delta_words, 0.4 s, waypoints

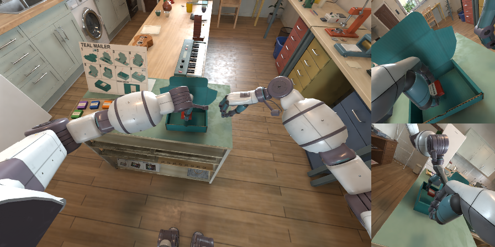R 200 575 459, -25 97 6, -93 -26 24, 0, tips 21 50 153, 30 65 155, 6 63 154. L 7 624 501, -1 100 -1, -7 -1 -100, 41, tips 22 -27 153, 30 -88 155, 6 -89 154. Base. Head 8 55. Camera 1504, 0 82 57, 100 0 0

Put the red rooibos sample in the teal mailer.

R left 1 up 1t501503499i500498499m500500499 L down 54 away 1 tipright 1 close 14t501487498i500509499m500505499 B500500500 E500499
